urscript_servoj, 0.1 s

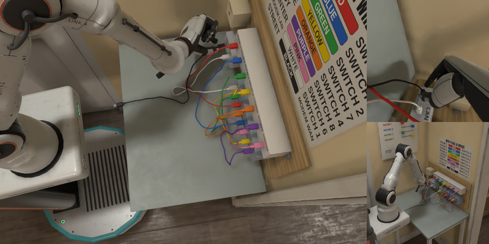R joints -18 36 118 -22 -44 -35, 694 265 125, 78 -4 -63, 8 100 3, 5, tips 22 47 177, 22 85 178, 9 63 102, -14 59 92, -30 56 85. Torso joints 556. Camera 451 -270 920, 7 32 -95, 97 -24 -1
servoj([-0.3089, 0.6210, 2.0525, -0.3907, -0.7638, -0.6060])
rq_move(245)
set_thumb([0.022, 0.047, 0.177])
set_index([0.022, 0.085, 0.178])
set_middle([0.009, 0.063, 0.102])
set_ring([-0.014, 0.059, 0.092])
set_little([-0.030, 0.056, 0.085])
set_torso([0.556])

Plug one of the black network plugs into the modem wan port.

servoj([-0.3083, 0.6151, 2.0662, -0.3837, -0.7721, -0.6104])
set_index([0.023, 0.085, 0.178])
set_middle([0.009, 0.063, 0.104])
set_ring([-0.014, 0.058, 0.093])
